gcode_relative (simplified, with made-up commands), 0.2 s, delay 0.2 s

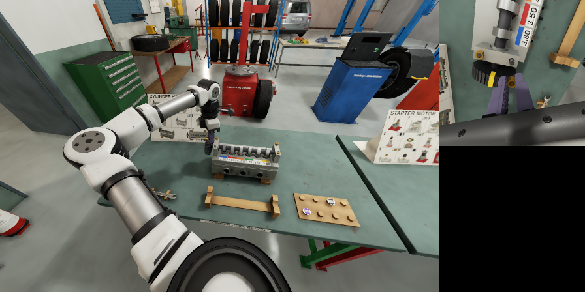R 742 119 1027, -1 -1 -100, -89 -46 2, 12. Base. Camera 251 11 1464, 71 10 -69, 14 -99 0

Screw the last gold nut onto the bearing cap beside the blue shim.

G91 G1 X0.4 Y-0.8 Z-0.4 A-0.2 B-0.1 C0.4 S0.3
